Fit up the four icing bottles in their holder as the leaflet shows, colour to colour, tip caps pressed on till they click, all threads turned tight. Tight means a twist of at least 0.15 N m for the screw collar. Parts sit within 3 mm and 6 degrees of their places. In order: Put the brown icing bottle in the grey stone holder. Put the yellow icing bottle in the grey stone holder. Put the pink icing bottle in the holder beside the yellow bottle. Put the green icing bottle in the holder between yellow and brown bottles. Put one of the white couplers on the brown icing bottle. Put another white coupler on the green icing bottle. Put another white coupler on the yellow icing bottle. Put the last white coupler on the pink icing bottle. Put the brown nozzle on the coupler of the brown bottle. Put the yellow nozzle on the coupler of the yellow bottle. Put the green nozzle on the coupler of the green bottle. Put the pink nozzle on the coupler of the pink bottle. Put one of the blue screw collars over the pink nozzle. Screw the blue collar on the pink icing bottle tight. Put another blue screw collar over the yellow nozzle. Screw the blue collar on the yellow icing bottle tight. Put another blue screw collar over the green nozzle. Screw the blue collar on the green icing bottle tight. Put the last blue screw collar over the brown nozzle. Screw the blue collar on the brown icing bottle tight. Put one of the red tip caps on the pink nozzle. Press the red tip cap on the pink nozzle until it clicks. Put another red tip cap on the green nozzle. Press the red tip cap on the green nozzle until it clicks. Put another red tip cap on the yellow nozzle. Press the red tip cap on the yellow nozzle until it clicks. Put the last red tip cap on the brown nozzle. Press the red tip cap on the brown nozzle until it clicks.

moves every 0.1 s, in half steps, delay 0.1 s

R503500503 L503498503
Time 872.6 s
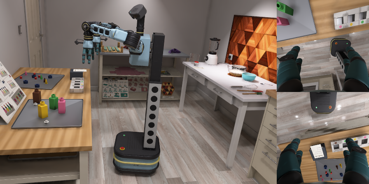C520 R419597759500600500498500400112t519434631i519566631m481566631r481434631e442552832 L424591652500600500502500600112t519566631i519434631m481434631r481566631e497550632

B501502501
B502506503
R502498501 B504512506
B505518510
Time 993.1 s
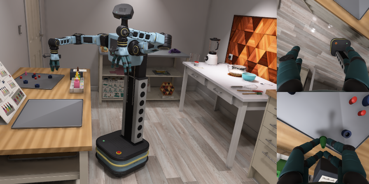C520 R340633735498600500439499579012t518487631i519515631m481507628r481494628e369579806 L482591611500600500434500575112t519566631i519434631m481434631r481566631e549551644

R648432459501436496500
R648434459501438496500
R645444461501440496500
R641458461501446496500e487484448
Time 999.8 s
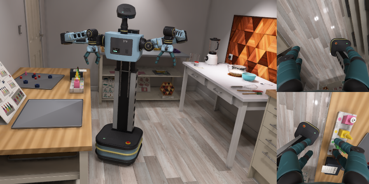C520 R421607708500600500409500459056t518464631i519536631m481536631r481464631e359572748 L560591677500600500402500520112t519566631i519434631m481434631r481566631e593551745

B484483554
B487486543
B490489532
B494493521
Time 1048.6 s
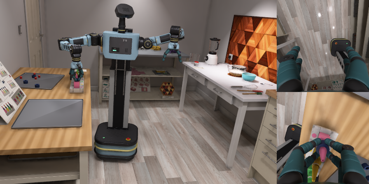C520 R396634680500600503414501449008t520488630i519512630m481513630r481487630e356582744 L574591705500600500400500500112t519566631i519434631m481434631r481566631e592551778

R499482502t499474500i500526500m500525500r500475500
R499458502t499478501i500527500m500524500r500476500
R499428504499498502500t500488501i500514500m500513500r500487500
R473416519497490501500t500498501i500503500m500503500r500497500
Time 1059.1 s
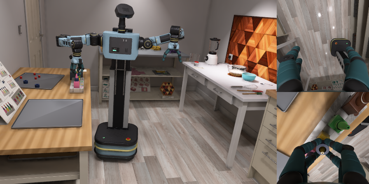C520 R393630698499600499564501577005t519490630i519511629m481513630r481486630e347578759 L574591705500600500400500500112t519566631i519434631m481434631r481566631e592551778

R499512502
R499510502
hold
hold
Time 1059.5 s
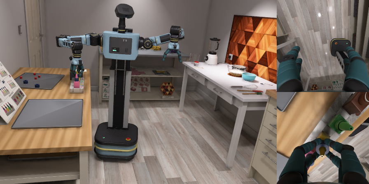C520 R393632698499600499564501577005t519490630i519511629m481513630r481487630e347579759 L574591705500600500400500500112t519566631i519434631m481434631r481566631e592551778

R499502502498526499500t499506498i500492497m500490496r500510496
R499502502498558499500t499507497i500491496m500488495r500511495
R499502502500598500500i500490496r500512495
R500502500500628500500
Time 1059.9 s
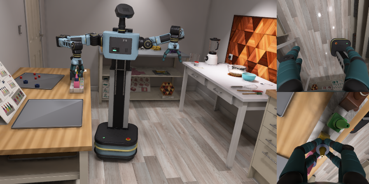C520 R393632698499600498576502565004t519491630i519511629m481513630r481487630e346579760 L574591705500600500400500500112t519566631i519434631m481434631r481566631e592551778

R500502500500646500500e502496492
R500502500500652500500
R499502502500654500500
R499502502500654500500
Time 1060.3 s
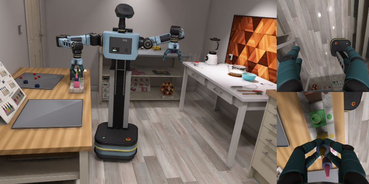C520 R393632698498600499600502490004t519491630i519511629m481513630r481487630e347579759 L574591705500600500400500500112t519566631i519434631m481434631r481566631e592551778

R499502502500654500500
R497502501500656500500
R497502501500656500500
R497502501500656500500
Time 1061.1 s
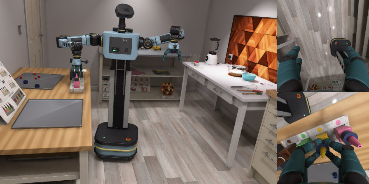C520 R393632698500600502473502404004t519491630i519511629m481513630r481487630e347580758 L574591705500600500400500500112t519566631i519434631m481434631r481566631e592551778

R499502504500654500500
R499502504500654500500
R499502504500654500500
R499502502500654500500
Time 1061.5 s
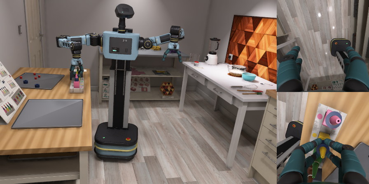C520 R393632698501600501409502459004t519491630i519511629m481513630r481487630e347580759 L574591705500600500400500500112t519566631i519434631m481434631r481566631e592551778

R499502502500654500500
R499502502500646500500e499498502
R499502502500606500500
hold
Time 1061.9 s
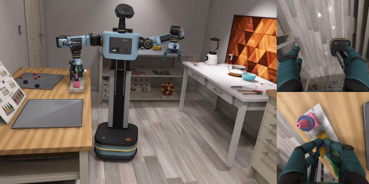C520 R392632698502600500409502542004t519491630i519511629m481513630r481487630e347580760 L574591705500600500400500500112t519566631i519434631m481434631r481566631e592551778

R499502502500522500500
hold
hold
hold
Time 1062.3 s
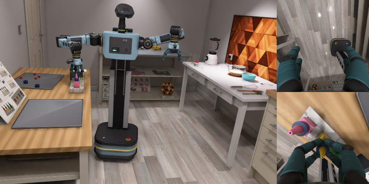C520 R392632698502600500418501557004t519491630i519511629m481513630r481487630e346580760 L574591705500600500400500500112t519566631i519434631m481434631r481566631e592550778

R499500502
hold
hold
hold
R499500502500500500500
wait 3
R499500502500496500500r500511495
R499502502498488499500t499501499i500496498m500493497r500506498
R499502502498460499500t499493501i500505501m500503500r500497500
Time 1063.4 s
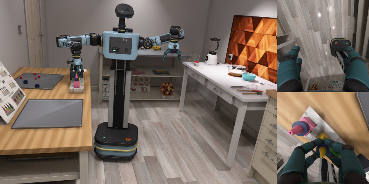C520 R392632698502600500417501556004t519491630i519511629m481513630r481487630e346580760 L574591705500600500400500500112t519566631i519434631m481434631r481566631e592551778

R499502502498428499500t499488501i500510502m500508501r500492501
R499500502500394500500t499488501i500511502m500509501r500491501
R499500502500370500500t500490501i500511501m500509501r500492501
R499498502500358500500t500496500i500505500m500504500r500496500
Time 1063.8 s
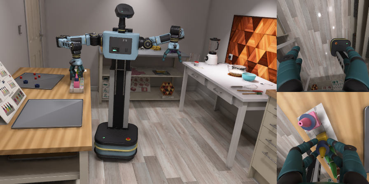C520 R392633698502600500402502518024t518479631i519519631m481520631r481480631e346580760 L574591705500600500400500500112t519566631i519434631m481434631r481566631e592551778

R501498503500352500500t501500500i500501500m500501500r500499500
R499498502500352500500t500502500
R499500502500352500500e502496494
R499500502500352500500
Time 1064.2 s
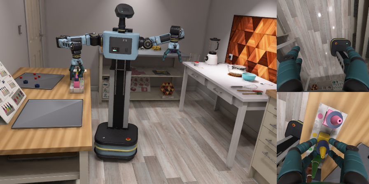C520 R393632698501600501421502439028t519478631i519522631m481522631r481478631e347581759 L574591705500600500400500500112t519566631i519434631m481434631r481566631e592551778

R500500500500352500500
R499498502500352500500
R499498502500352500500
R499498502500352500500
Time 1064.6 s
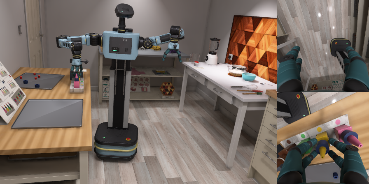C520 R392632698499600502493502400027t519479631i519522631m481522631r481478631e347580758 L574591705500600500400500500112t519566631i519434631m481434631r481566631e592551778

R501500503500350500500
R501500503500350500500e501496498
R501500503500352500500
R499498502500352500500
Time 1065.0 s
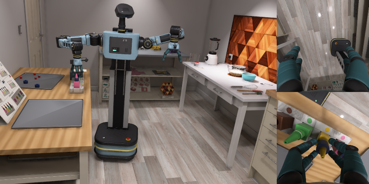C520 R393632698498600500570501429027t519479631i519522631m481522631r481478631e347580759 L574591705500600500400500500112t519566631i519434631m481434631r481566631e592550778

R499498502500352500500
R499498502500352500500
R499498502500352500500
R499500502500352500500
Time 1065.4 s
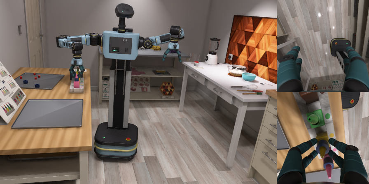C520 R393632698499600499600501505027t519479631i519522631m481522631r481478631e347580759 L574591705500600500400500500112t519566631i519434631m481434631r481566631e592550778

R499500502500352500500e497494503
R499500502499352502500
R499498502499352502500
R499498504500352500500
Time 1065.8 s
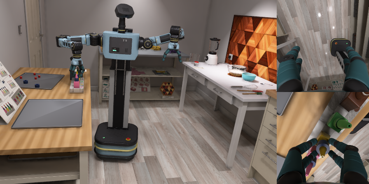C520 R393632698500600498563501578027t519479631i519522631m481522631r481478631e346579760 L574591705500600500400500500112t519566631i519434631m481434631r481566631e592551778

R499498504500352500500
R497498501500352500500
R497498501498358499500
R499500502500398500500
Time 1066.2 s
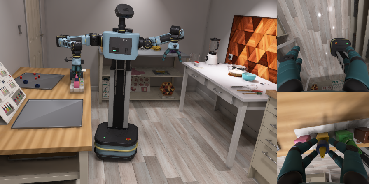C520 R393632698501600499484501599027t519479631i519522631m481522631r481478631e346579760 L574591705500600500400500500112t519566631i519434631m481434631r481566631e592551778

R499500502500444500500
R499500502500480500500
hold
hold
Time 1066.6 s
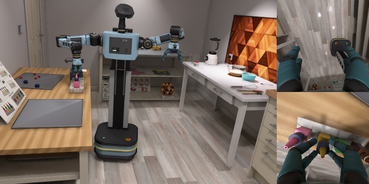C520 R393632698501600499451501587027t519479631i519522631m481522631r481478631e346580760 L574591705500600500400500500112t519566631i519434631m481434631r481566631e592551778

hold
R501500503500502500500t500505500i500495500m500490500r500510500
R501500503500508500500
R499500502500526500500t500505500i500495500m500495500r500505500
R499498502500550500500t500505500i500495500m500496500r500504500e501496498
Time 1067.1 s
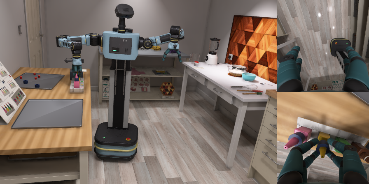C520 R393632698501600499453501588019t519483631i519518631m481515631r481485631e346580760 L574591705500600500400500500112t519566631i519434631m481434631r481566631e592551778

R499498502500588500500t500505500i500495500m500501500
R499500502500620500500t500502499i500497499m500497499r500503499
R499500502500640500500t500504498i500493497m500491497r500508497
R499500502500648500500t500507496i500488494m500484493r500513494
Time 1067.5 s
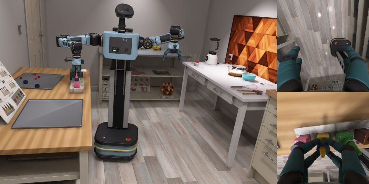C520 R393632698501600499501501600013t519486631i519515631m481515631r481487631e346579760 L574591705500600500400500500112t519566631i519434631m481434631r481566631e592551778

R499500502499652502500t500508496i500487494m500484493r500513494e502498494
R499500502499652502500t500507497i500488495m500486494
R499498502500652500500
R499498502500652500500
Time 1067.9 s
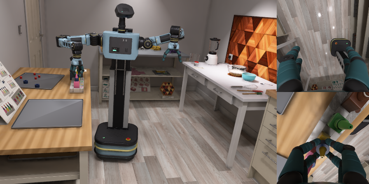C520 R393633698499600499576502565010t519487630i519513630m481512630r481488630e347579760 L574591705500600500400500500112t519566631i519434631m481434631r481566631e592551778

R499498502500652500500
R499500502500652500500
R499500502500652500500
R499500502500652500500e502496494
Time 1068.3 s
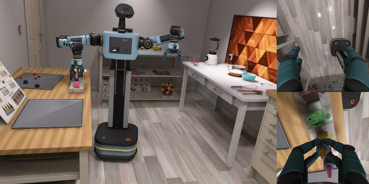C520 R392633698498600500599502484010t519487630i519513630m481512630r481488630e347580759 L574591705500600500400500500112t519566631i519434631m481434631r481566631e592551778

R499500502500652500500
R499498502500652500500
R499498502500652500500
R499498502500652500500
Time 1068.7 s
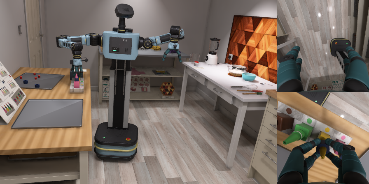C520 R392633698499600502552502415010t519487630i519513630m481512630r481488630e347580758 L574591705500600500400500500112t519566631i519434631m481434631r481566631e592551778

R499500502500652500500
R499500502499652502500
R499500502499652502500
R499500502499652502500
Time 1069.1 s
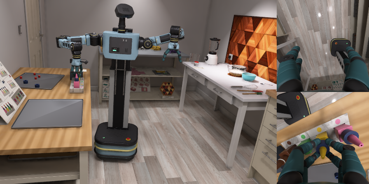C520 R392633698500600502469502405010t519487630i519513630m481512630r481488630e347580758 L574591705500600500400500500112t519566631i519434631m481434631r481566631e592551778

R499500502498652499500e499496504
R499500502498654499500
R499500502498654499500
R499500502500652500500
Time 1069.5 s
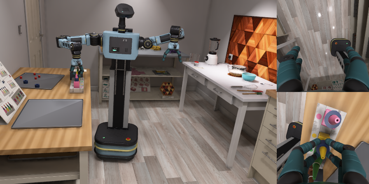C520 R393633698501600501407502462010t519487630i519513630m481512630r481488630e347580759 L574591705500600500400500500112t519566631i519434631m481434631r481566631e592550778

R499500502500652500500
R499500502500644500500
R499500502500604500500
R499500502500558500500
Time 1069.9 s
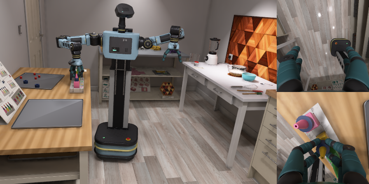C520 R393633698502600500410502544010t519487630i519513630m481512630r481488630e347581760 L574591705500600500400500500112t519566631i519434631m481434631r481566631e592550778

hold
hold
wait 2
R499500502499496502500t500503499i500494498m500494497r500507497
R499500502499488502500t500499500i500499500m500501500r500501500
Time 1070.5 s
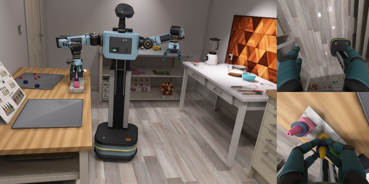C520 R393633698502600500419502558010t519487630i519513630m481512630r481488630e346581760 L574591705500600500400500500112t519566631i519434631m481434631r481566631e592550778

R499498502500460500500t500498500i500502500m500502500r500498500
R499498502500428500500t500496500i500504500m500504500r500496500e498494499
R499500502500394500500t500494500i500506500m500507500r500493500
R499500502498372499500t500492501i500507500m500508500r500492500
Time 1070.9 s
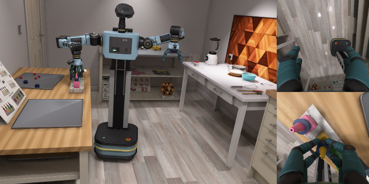C520 R393633698502600500409501543015t519485630i519516631m481514630r481485631e347581760 L574591705500600500400500500112t519566631i519434631m481434631r481566631e592550778

R499498502500358500500t500495501i500504501
R499498502501352498500m500503501r500497501
R499498502500352500500
R499500502501352498500
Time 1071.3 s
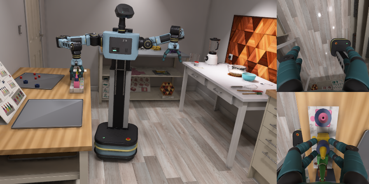C520 R393633698501600501405501469027t519478631i519522631m481522631r481478631e347580759 L574591705500600500400500500112t519566631i519434631m481434631r481566631e592551778

R499500502500352500500e502494494
R499500502500350500500
R499498502500350500500
R499498502500350500500
